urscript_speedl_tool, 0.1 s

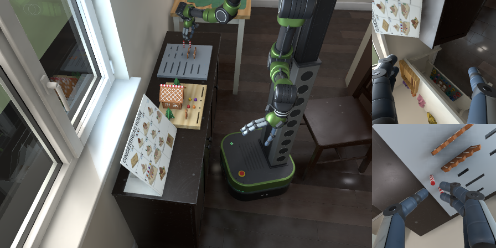R -46 1263 1868, -6 100 -8, -62 -10 -78, 21, tips 0 -19 145, 12 18 147, -12 18 147. L 246 1070 825, -65 73 -21, 74 67 4, 126, tips 0 75 145, 12 -74 147, -12 -74 147. Base. Camera 2161, -4 76 65, 100 5 0

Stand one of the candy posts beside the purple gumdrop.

speedl(in_tool([0.010, -0.008, 0.099, 0.00, 0.00, 0.00]), a=5) # right
rq_move(213) # right
set_thumb([0.000, 0.000, 0.000]) # right
set_index([0.000, 0.000, 0.000]) # right
set_middle([0.000, 0.000, 0.000]) # right
speedl(in_tool([0.000, 0.000, 0.000, 0.00, 0.00, 0.00]), a=5) # left
rq_move(0) # left
set_thumb([0.000, 0.000, 0.000]) # left
set_index([0.000, 0.000, 0.000]) # left
set_middle([0.000, 0.000, 0.000]) # left
set_base([0.000, 0.000, 0.00])
